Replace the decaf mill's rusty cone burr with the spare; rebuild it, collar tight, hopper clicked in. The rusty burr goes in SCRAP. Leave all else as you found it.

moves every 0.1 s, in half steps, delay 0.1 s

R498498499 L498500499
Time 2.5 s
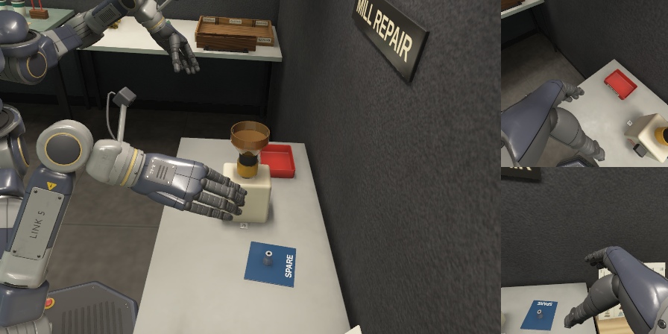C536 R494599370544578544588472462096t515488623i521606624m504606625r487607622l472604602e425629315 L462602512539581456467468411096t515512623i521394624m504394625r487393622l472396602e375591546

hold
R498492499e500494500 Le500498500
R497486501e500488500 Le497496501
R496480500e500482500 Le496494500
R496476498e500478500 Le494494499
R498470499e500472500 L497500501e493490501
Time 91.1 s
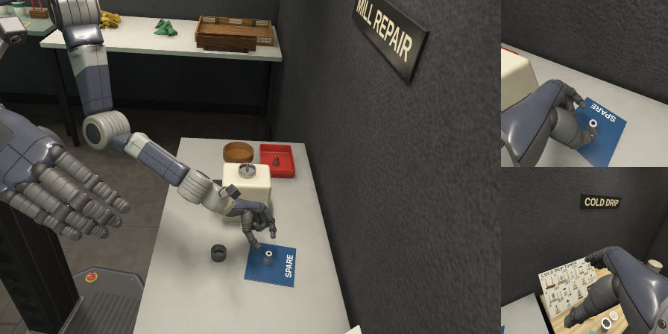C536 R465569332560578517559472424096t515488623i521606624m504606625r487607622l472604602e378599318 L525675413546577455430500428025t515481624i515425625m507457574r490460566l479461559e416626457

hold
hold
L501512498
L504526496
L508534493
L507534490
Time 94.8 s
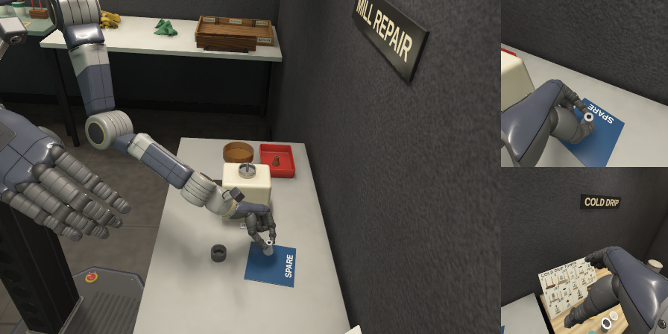C536 R465569332560578517559472424096t515488623i521606624m504606625r487607622l472604602e378599318 L527673413546577455430500428004t515468624i516442625m507456564r490459557l479459552e418625456

L489394528m500499499r500499499l500499499
L489394530
L489398535501498498500
L486404547r500498499
L479414561498498499500
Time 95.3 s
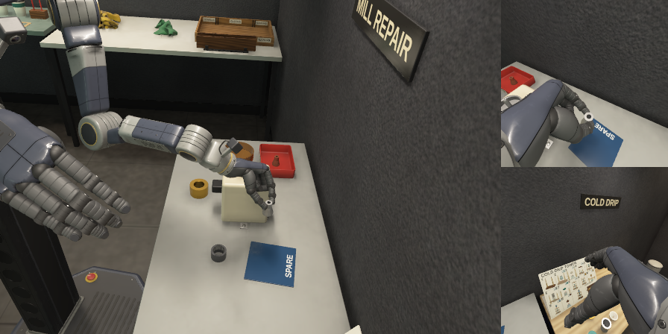C536 R465569332560578517559472424096t515488623i521606624m504606625r487607622l472604602e378599317 L524645421547577457432500427005t515468624i516442625m507455563r490458556l478458551e413627457

L472436580
L467458593500498500500
L466478601
L466490601500498500500
L467498598
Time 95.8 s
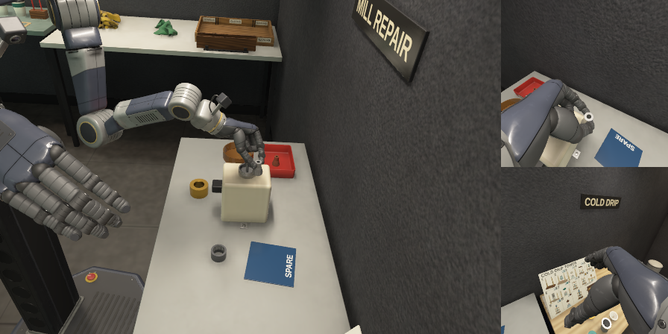C536 R465569332560578517559472424096t515488623i521606624m504606625r487607622l472604602e378599317 L515632446548577457433500426005t515468624i516442625m507455563r490457556l478458551e406632469

L470502588500498500500
L479512556
L490520529
L497514510
L498506504
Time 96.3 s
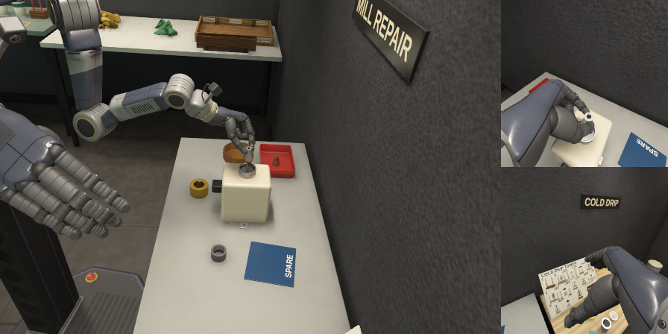C536 R465569332560578517559472424096t515488623i521606624m504606625r487607622l472604602e378599318 L510635460548577457433500425005t515468624i516442625m507455563r490457556l478458551e400633478

hold
hold
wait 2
L498506504
L500516504
L500518504
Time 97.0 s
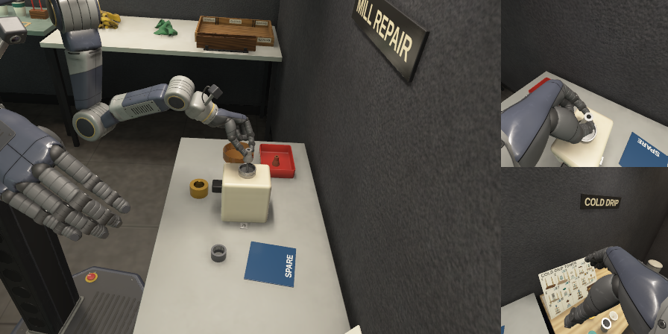C536 R465569332560578517559472424096t515488623i521606624m504606625r487607622l472604602e378599318 L511637460548577457433500425005t515468624i516442625m507455563r490457556l478458551e399633478

L500514504
L498512504
L496512503
hold
L499506502
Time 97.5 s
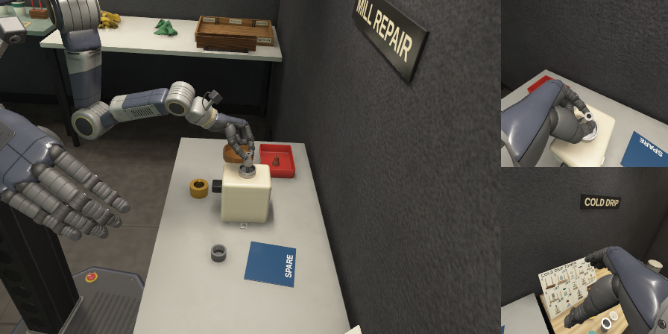C536 R464569332560578517559472424096t515488623i521606624m504606625r487607622l472604602e378599318 L511640460548577457433500425005t516468624i516442625m507455563r490457556l478458551e398634480

hold
hold
L498510504t502483495i503516494
L498518504t503473489i505526488r500500501
L499524502t503468485i506531483
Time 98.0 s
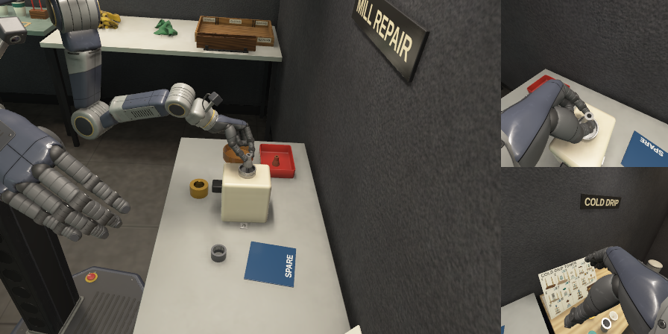C536 R465569332560578517559472424096t515488623i521606624m504606625r487607622l472604602e378599318 L511642460548577457433500425004t517467624i517442625m507455563r490457556l478458551e397634481

L499524502t503467485i506532483
L499524502t502467485r500500499
L498526504
L498526504
L499524502
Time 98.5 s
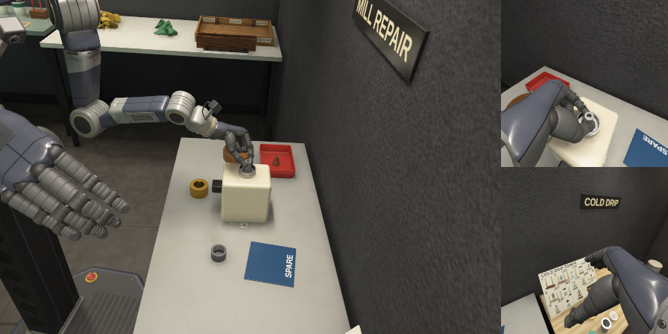C536 R464569332560578517559472424096t515488623i521606624m504606625r487607622l472604602e378599318 L511647460549576457433501426003t517468624i516443625m507455563r490457556l478458551e396634483

L498522504
hold
hold
L500506504t501474490i505524489
L500498504t500491497i501509497
Lt500501500i500499500
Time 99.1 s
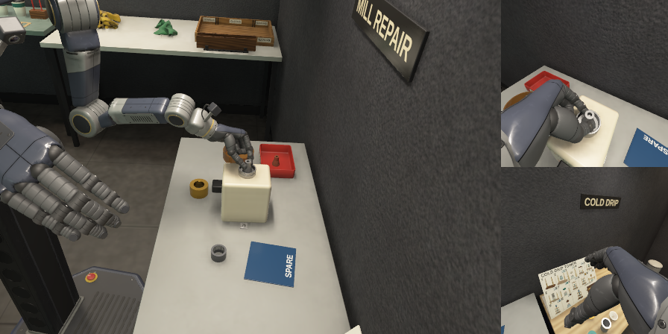C536 R464569332560578517559472424096t515488623i521606624m504606625r487607622l472604602e378599318 L511648460548576457433500426004t517468624i516443625m507455563r490457556l478458551e396634483

Lt500502500i500498500
Lt500502500i499497500
L499494502t500503500i499496500
L497476501t499510500i499487500m500500502r500502504l500502504
L496458500t498518499i499480500m500501507r500501504l500501503
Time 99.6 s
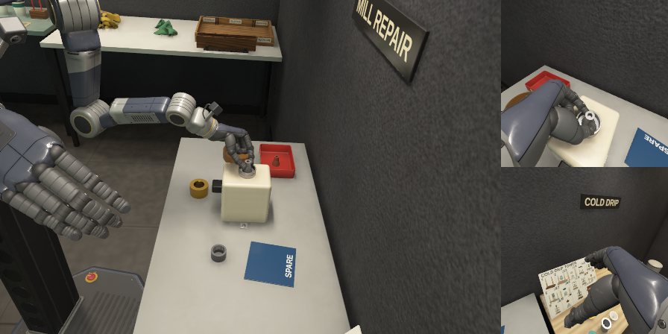C536 R465569332560578517559472424096t515488623i521606624m504606625r487607622l472604602e378599317 L511647460548577458433500425011t517473624i515438625m507455563r490457556l478458551e396634482

L487444491t499517500i500480500m500501505r500502507l501502505
L473442478500502500500t499511500m499500506l500500503
L452466456500504500500m499500505r500501505l500500503
L435496437500506500500r500500502l500500502
L432518431500506500500m500500503r500500502
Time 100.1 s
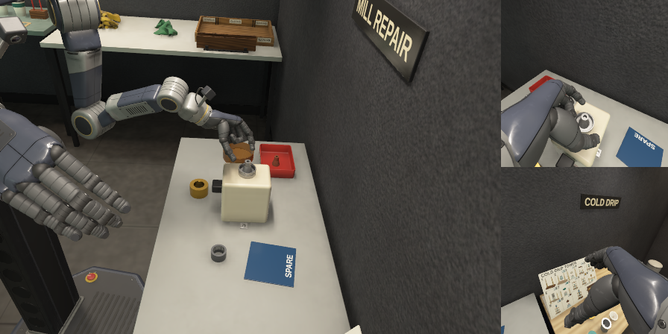C536 R465569332560578517559472424096t515488623i521606624m504606625r487607622l472604602e378599318 L505636454547577457432500426040t515491624i515416625m506456572r490460564l478460557e397634482

L439530430500506500500t500499500l501500501
L450544429500506500500l501500501
L459558430499506502500
L472570435497506501500l500501501
L484578443498506499500
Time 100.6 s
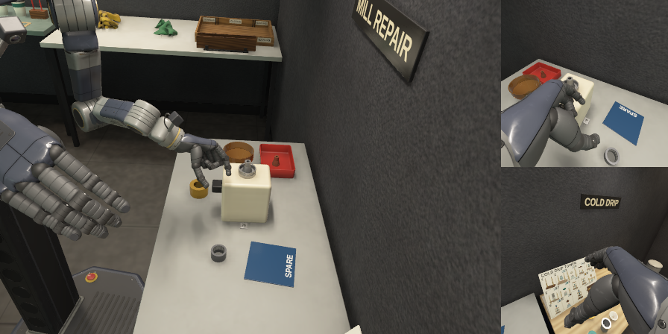C536 R465569332560578517559472424096t515488623i521606624m504606625r487607622l472604602e378599317 L490646434545577455429500430040t515491624i515416625m506456574r490460566l479460559e394633490

L495584451500504500500
L504586455500504500500
L510582462500506500500
L512574470
L510556480
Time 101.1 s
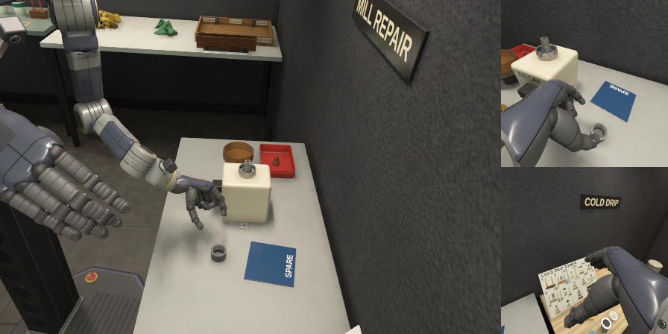C536 R465569332560578517559472424096t515488623i521606624m504606625r487607622l472604602e378599317 L490670420543577452425500434040t515491624i515416625m506456574r490460566l479461560e397634485

L506536487498502499500
L503518495
hold
hold
hold
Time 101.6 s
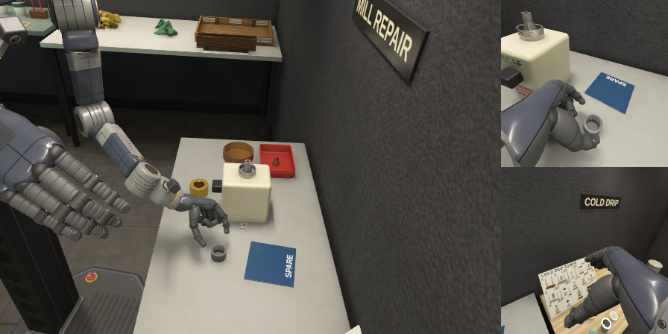C536 R465569332560578517559472424096t515488623i521606624m504606625r487607622l472604602e378599317 L492678417542576451425500434040t515491624i515416625m506456574r490460566l479461560e398634482

L503512499
L505526494
L508534493e503498477
L509534491
L504530491
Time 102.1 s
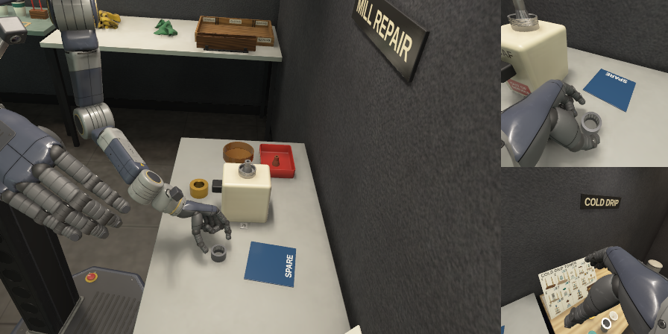C536 R465569332560578517559472424096t515488623i521606624m504606625r487607622l472604602e378599318 L494684414542576451424500434040t515491624i515416625m506456575r490460566l479461560e399633478

L504524496
L501512498
hold
hold
Lt500496500i500505500
Lt500495500
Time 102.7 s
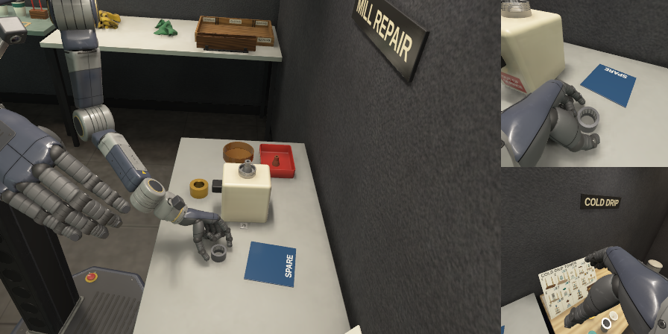C536 R465569332560578517559472424096t515488623i521606624m504606625r487607622l472604602e378599318 L494688414542576452425500434040t515491624i515416625m506456575r490460566l479461560e399633476

L499500502i500505500
Lt500496500i500505500
Lt500497500i500505500
Lt500496500i500505500
Lt500496500i500505500
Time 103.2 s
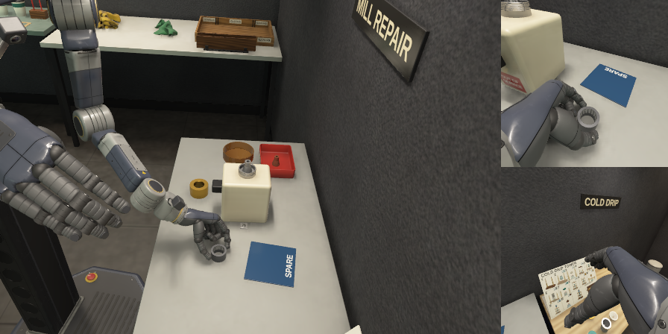C536 R465569332560578517559472424096t515488623i521606624m504606625r487607622l472604602e378599318 L494688414542576452425500434029t515484624i515425625m506456574r490460566l479461560e400633476

Lt500496500i500505500
Lt500496500i500499500
Lt500498500i500503500
Lt500493499i501509499m500500498r500500498l500499498
Lt501488498i502515497m500500497r500500497l501500497
Lt501486497m500500497l501499497
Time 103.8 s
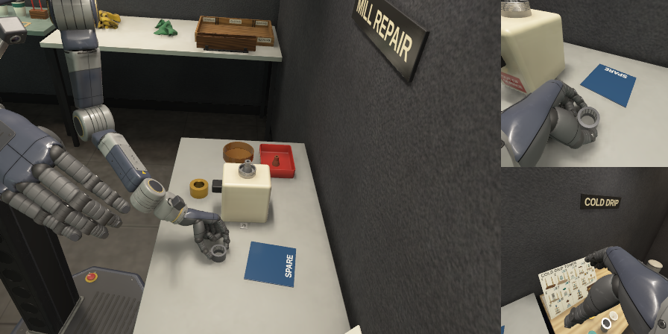C536 R465569332560578517559472424096t515488623i521606624m504606625r487607622l472604602e378599318 L494688414542576452425500434023t515481624i516428626m506456573r490460564l479461558e400633476

Lt501484497i501515496m500500497r500500497l501499497
Lm500500497r500500497
Lt501485497m500500497r500500497l500500498
Lm500500497r500500497l500500498
L499494502
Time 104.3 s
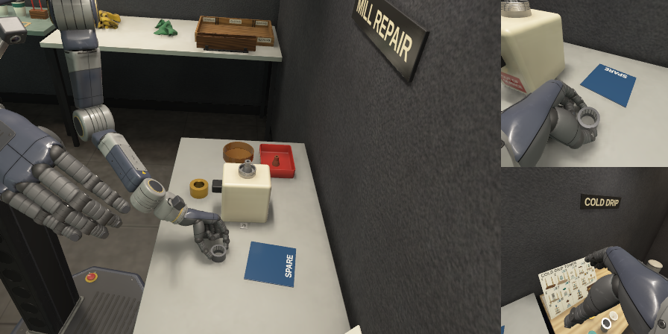C536 R465569332560578517559472424096t515488623i521606624m504606625r487607622l472604602e378599318 L494688414542576452425500434023t515480624i515429625m506456568r491460560l479460554e400633476

L500476504m500500497r500499497l500499498
L501454507
L502428514500498500500m500500497l500499498
L504410520500496500500m500499498r499499499
L506398523500496500500
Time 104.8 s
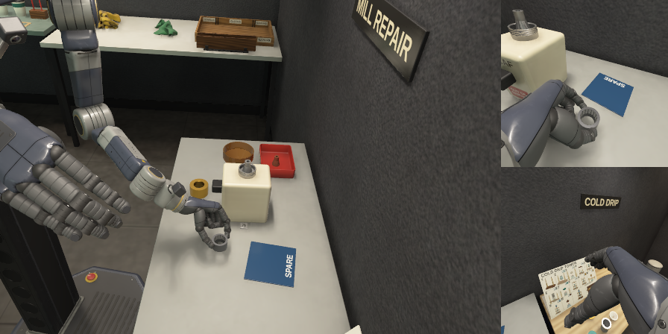C536 R465569332560578517559472424096t515488623i521606624m504606625r487607622l472604602e378599318 L495676416543577452425500434023t515480624i514429625m506456564r491459557l479459551e399633479

L507396526500496500500
L507396526500496500500r500498499
L508398529500494500500
L512402539500494500500
L517410551500494500500
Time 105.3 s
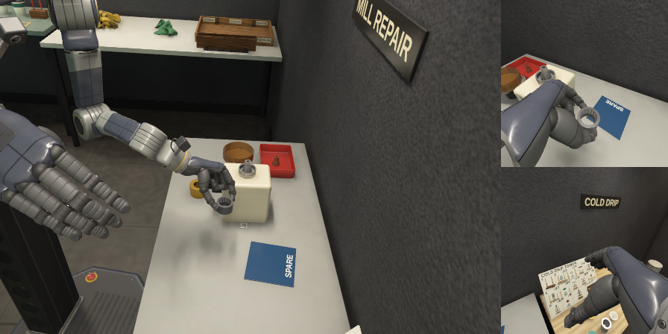C536 R465569332560578517559472424096t515488623i521606624m504606625r487607622l472604602e378599318 L497648423545577454428500430023t515480624i514429625m506455563r490457556l478459551e399633478

L525430571
L531452587500496500500
L532474598498494499500
L534490599498494499500
L531496596501496498500
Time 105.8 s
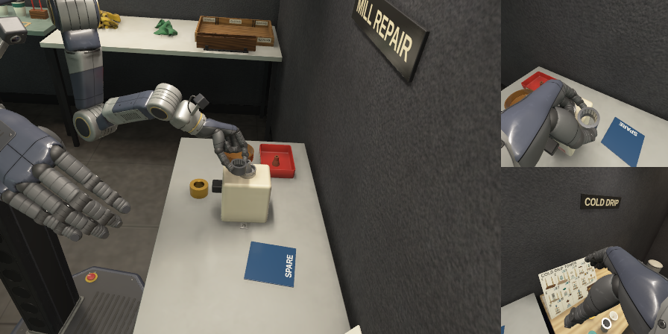C536 R465569332560578517559472424096t515488623i521606624m504606625r487607622l472604602e378599318 L505634444546577456432499427023t515480624i514429625m506455563r490457556l478459551e400633477

L528500583501496498500
L517510555
L506520528
L500516509500498500500
L498506504
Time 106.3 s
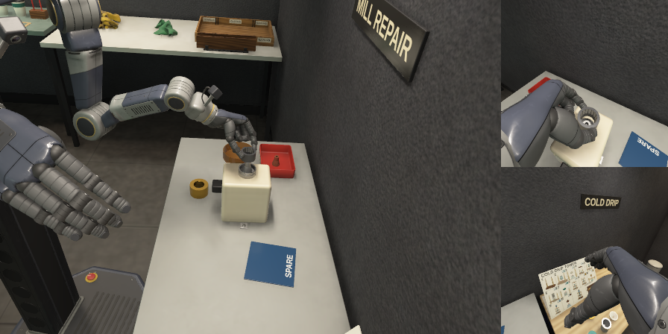C536 R465569332560578517559472424096t515488623i521606624m504606625r487607622l472604602e378599318 L510637460548577457433500426023t515480624i514429625m506455563r490457556l478459551e399633479

hold
hold
L499514502
L498532504499500497500
L498534504
L497528505
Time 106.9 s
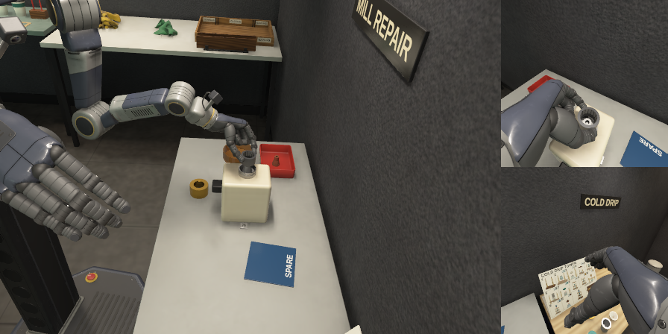C536 R465569332560578517559472424096t515488623i521606624m504606625r487607622l472604602e378599318 L511642460549576457434500425023t515480624i514429625m506455563r490457556l478459551e397634482

L498522504t500485497m500500499
L499520502
L497516501
L496514503
L499508502
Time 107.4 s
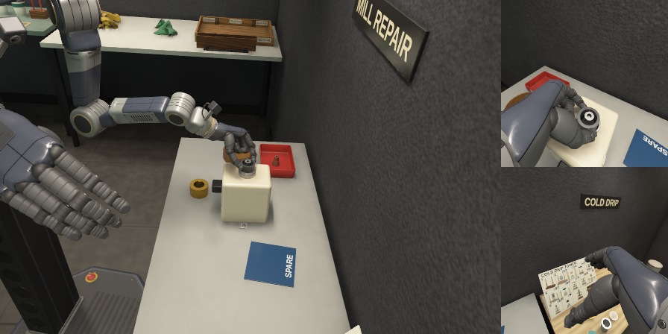C536 R465569332560578517559472424096t515488623i521606624m504606625r487607622l472604602e378599318 L511648460549576457434501425023t514480624i514429625m506455562r490457556l478459551e396634484

L499502502
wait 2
L499500502t500492499i501507499
L499498502t499500500i500501500
Lt500502500i500499500
Lt500503500i500498500
Lt500503500i500496500
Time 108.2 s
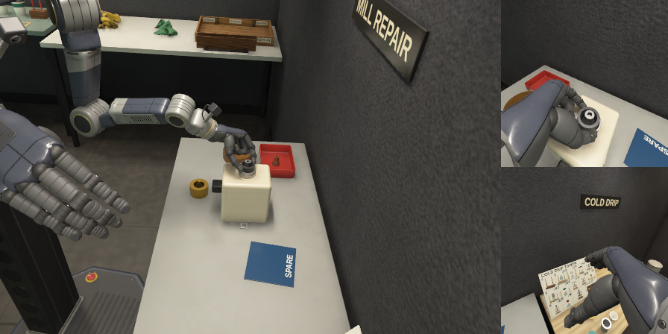C536 R465569332560578517559472424096t515488623i521606624m504606625r487607622l472604602e378599318 L511648460549576457434500425026t515483624i514427625m506455562r490457556l478459551e396634484

L496494503t500507500i500492500m500501503r500501502l500501501
L496478503t500508500i500490500m500501507r500504503l500502505
L491464505502500501500m500502507r500501505
L467464517508502506500m500500506r500501503
L440470531515506514500m500500505r500500502l501500502
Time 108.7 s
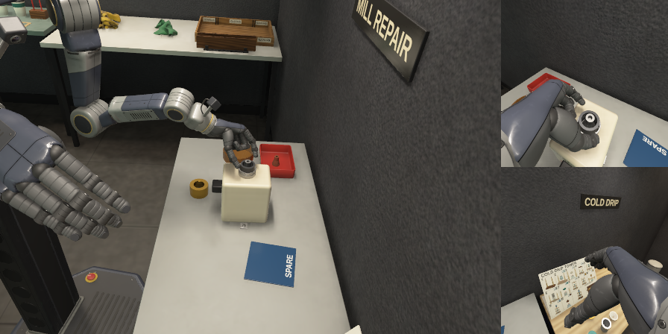C536 R465569332560578517559472424096t515488623i521606624m504606625r487607622l472604602e378599318 L508643461547578459433501425040t515491624i514416625m506457570r490459561l478461556e395634484

L422480540520508519500i501499500r500499504
L417492542521508521500r500499504l500500502
L421510539522508522500t500499500m500500501r500500502l500500502
L428528533524508523500r500501502e474492548
L445556526524508523500l500500502
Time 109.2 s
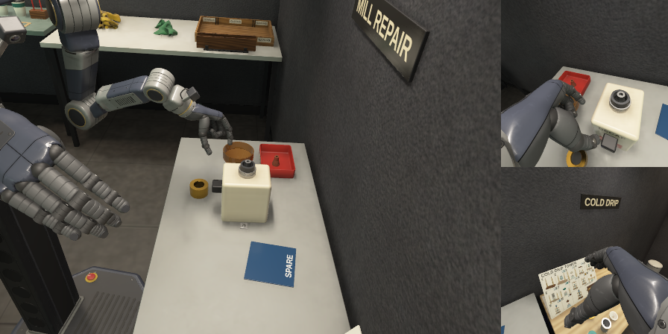C536 R464568332560578517559472424096t515488623i521606624m504606625r487607622l472604602e378599318 L488642470530591472428502430040t515491624i515415625m506457574r490459564l478461558e389633492

L461578521524508523500
L470588516522506522500
L472590511523506520500l501500500
L475584510520506519500
L477572511518506518500
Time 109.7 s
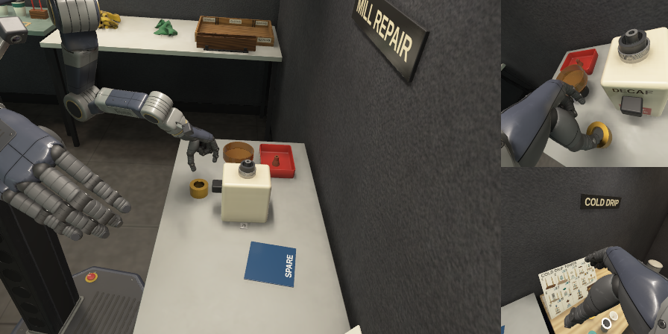C536 R465569332560578517559472424096t515488623i521606624m504606625r487607622l472604602e378599318 L477666476507599493423501436040t515491624i515415625m506457574r490460566l479461559e385631501

L482554509513504513500
L488536505509504509500
L494518504
hold
L499500502
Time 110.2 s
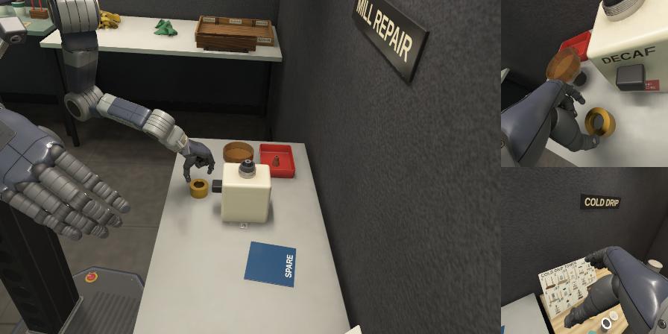C536 R465569332560578517559472424096t515488623i521606624m504606625r487607622l472604602e378599318 L474675477500600500421500438040t515491624i515415625m506457574r490460566l479461559e385631501

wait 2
Lt500502500i501497500m500500504
Lt500509501i503490501m499496522
Lt500516500i506485500m498473543
Lt500517498i506486499m500448543
Lt500512497i505489498m501445525
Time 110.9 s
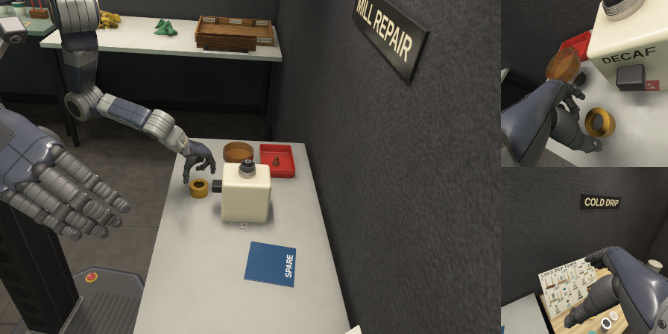C536 R465569332560578517559472424096t515488623i521606624m504606625r487607622l472604602e378599318 L474675477500600500421500438066t515504625i520402626m504442611r490460566l479461559e385631501

Lt500506499m502466506
Lm501484500
hold
hold
hold
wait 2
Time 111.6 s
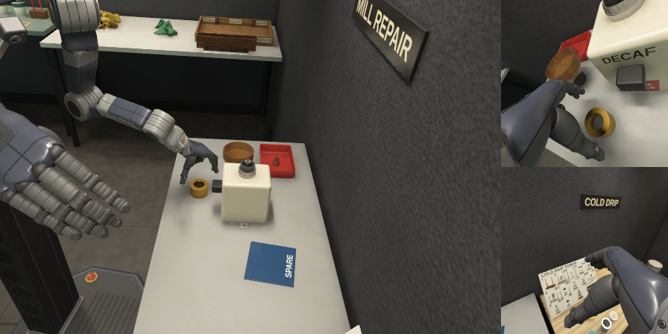C536 R465569332560578517559472424096t515488623i521606624m504606625r487607622l472604602e378599318 L474675477500600500421500438096t515512623i523394624m506394625r490460566l479461559e385631501

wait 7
L497502501t500498501i500502501m500501500
L497514501t500490501i500509501m500509500
L496528503i500508501m500512500
L496536503i500505500m500505500
L496538503t500498500i500502500
L498534504t500494501i500504500m500503500
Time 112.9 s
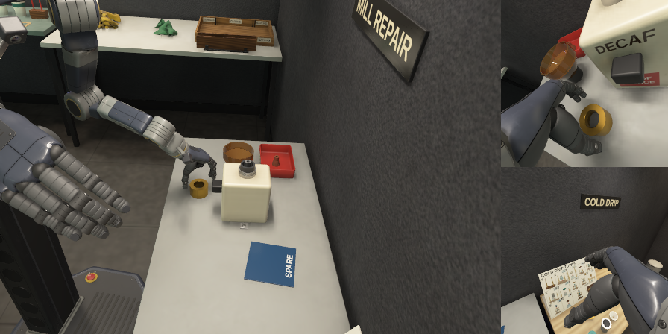C536 R465569332560578517559472424096t515488623i521606624m504606625r487607622l472604602e378599318 L474682477500600500422500438084t515502624i523403625m506403625r490460566l479461559e385630502

L498528504t500498500m500504500
L497514501t500494500m500502500
Lt500501500m500501500
Lt500502500
L499500502
Lt500496500i500504500m500504500
Li500505500m500505500
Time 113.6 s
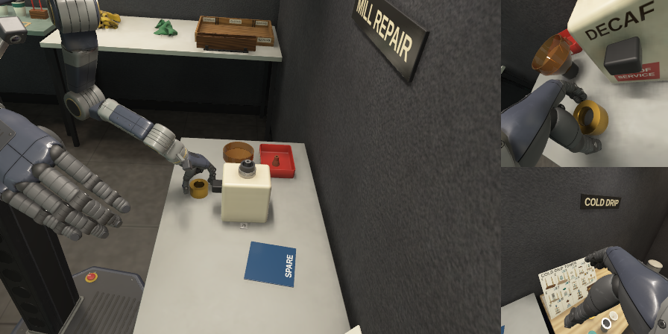C536 R465569332560578517559472424096t515488623i521606624m504606625r487607622l472604602e378599318 L474687477500600500421500438078t515499624i523407625m506407625r490460566l479461559e385630502

Lt500495500i500505500m500505500
Lt500496500i500505500m500505500
Lt500496500i500505500m500505500
Lt500496500i500505500m500505500
Lt500496500i500505500m500505500
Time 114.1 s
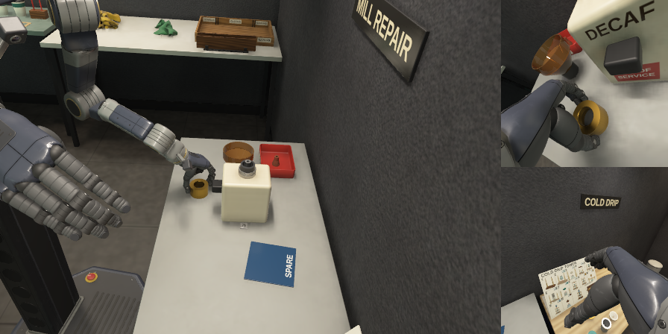C536 R465569332560578517559472424096t515488623i521606624m504606625r487607622l472604602e378599318 L474687477500600500421500438061t515492624i523416625m506416625r490460566l479461559e385630502

Lt500496500i500505500m500505500
Lt500496500i500505500m500505500
Lt500501500i501500500m500505500
Lt501494500i500502500m500502500
Lt501480498i499509499m500508498r500500498l500500498
Lt502467494i498516498m500513496r500500497
Lt503465492i499517497m500516495l501500497
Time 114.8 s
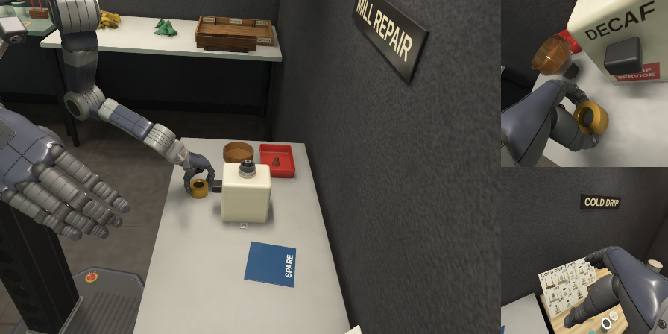C536 R465569332560578517559472424096t515488623i521606624m504606625r487607622l472604602e378599318 L474687477500600500421500438053t515489625i524420625m506421626r490460565l479461559e385630502

Lt503464491i499519497m500518495r500500497
Lr500500497l501500498
Ll500500498
Li497519497r500500497l500500498
hold
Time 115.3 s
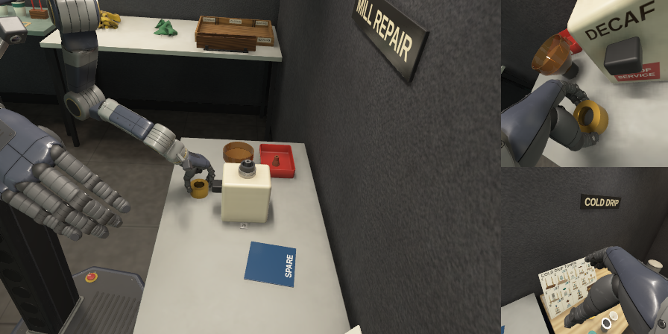C536 R465569332560578517559472424096t515488623i521606624m504606625r487607622l472604602e378599318 L474687477500600500421500438051t515487625i525420625m506421625r491460560l479461554e385630502

Lr500499497l500499498
hold
L498500499
Lr499499499l500499499
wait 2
L500478500500496500500r500499499l500499499e506502501
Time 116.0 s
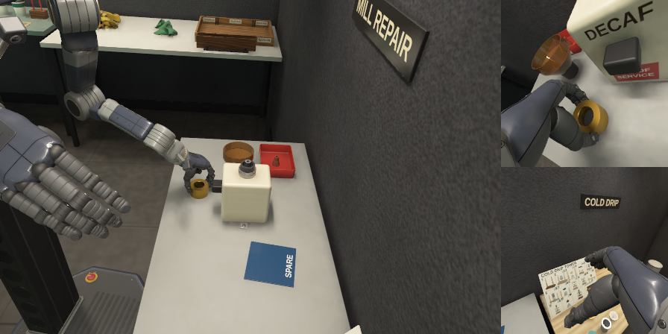C536 R465569332560578517559472424096t515488623i521606624m504606625r487607622l472604602e378599318 L474687477500600500421500438051t515487625i524420625m506421625r490458557l478459552e385630502

L503454499500490500500
L506434496500480500500
L511424496500470500500
L514420494500466500500
L514418494500464500500
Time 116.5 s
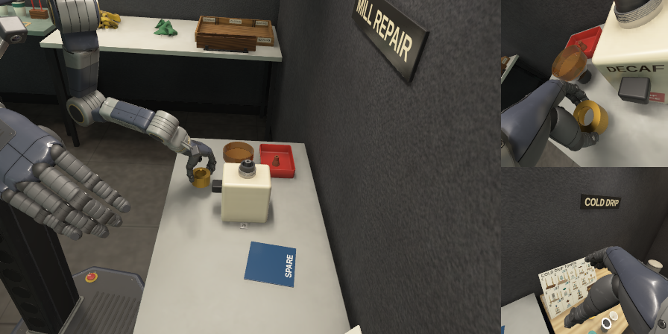C536 R465569332560578517559472424096t515488623i521606624m504606625r487607622l472604602e378599317 L476672476500600500434500425051t515487625i524420625m506421625r490458556l478458551e388632496

L512418493500464500500
L512418495502464501500
L513418495502464501500
L516420495500462500500
L521428490500462500500
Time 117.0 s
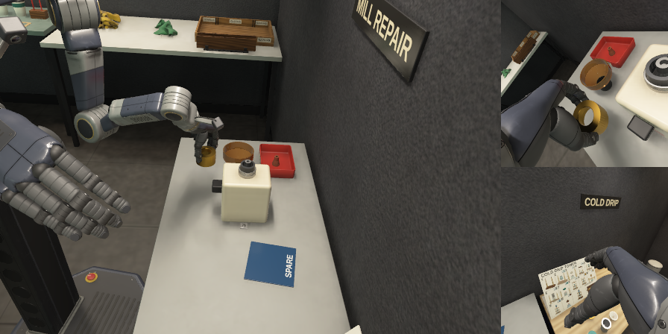C536 R465569332560578517559472424096t515488623i521606624m504606625r487607622l472604602e378599317 L480647474500600500467500406051t515487625i524420625m506421625r490458556l478458551e405632471

L526436488500464500500e559466407
L534446486500464500500e554454400
L539456479500464500500e554442404
L550468476501464498500e557432412
L559480471501464498500e560424420
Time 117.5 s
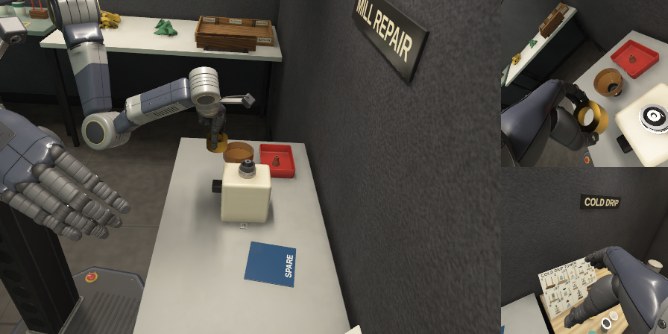C536 R465569332560578517559472424096t515488623i521606624m504606625r487607622l472604602e378599318 L489635469499600500498500400051t515487625i524420625m506421625r490458556l478458551e419622451

L565490467500464500500e567414433
L568496467500464500500e571408446
L567498468501466498500e573406465
L559500471501470498500e569412483
L536508482499478497500e547440494
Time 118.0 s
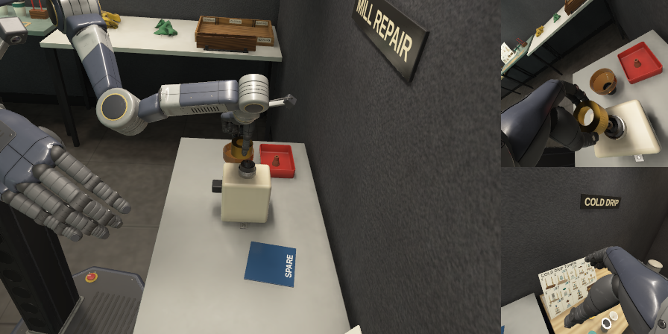C536 R465569332560578517559472424096t515488623i521606624m504606625r487607622l472604602e378599317 L508633461499600501531501405051t515487625i524420625m506421625r490458556l478458551e437599435

L512516493498484499500t504465491r500499500e526470502
L502512501498470499500e532472511
L499504502498452499500
L498500504500442500500
L498500504500444500500e549448527
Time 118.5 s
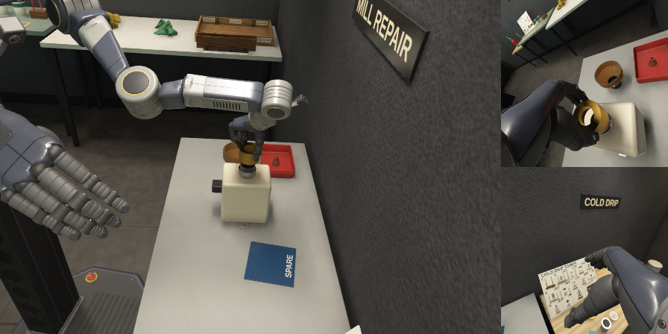C536 R464569332560578517559472424096t515488623i521606624m504606625r487607622l472604602e378599317 L511636459500600500560500420051t516487625i524420625m506421625r490457556l478458551e448587436

L498498504500464500500
hold
L495496502
hold
hold
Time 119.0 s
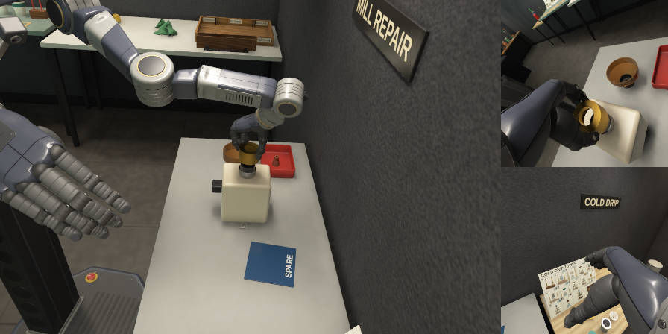C536 R465569332560578517559472424096t515488623i521606624m504606625r487607622l472604602e378599318 L511636459499600500575500434051t516487625i524420625m506421625r490457556l478458551e455580440

hold
L497500505
hold
hold
hold
L495512502
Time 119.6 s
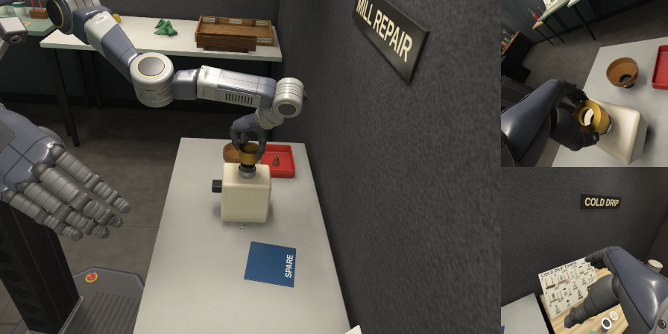C536 R465569332560578517559472424096t515488623i521606624m504606625r487607622l472604602e378599317 L511636459499600500575500434051t516487625i524420625m506421625r490457556l478458551e455581440

L496528500
L496530500
L496524500
L497520501t501465491m500517495
L496516503
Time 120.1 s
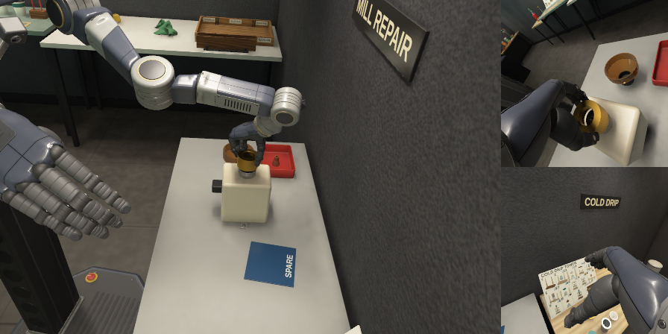C536 R465569332560578517559472424096t515488623i521606624m504606625r487607622l472604602e378599317 L511642458499600500575501434051t516487625i524420625m506421625r490457556l478458551e454583441

L496514503
L496512503
L496508503
hold
hold
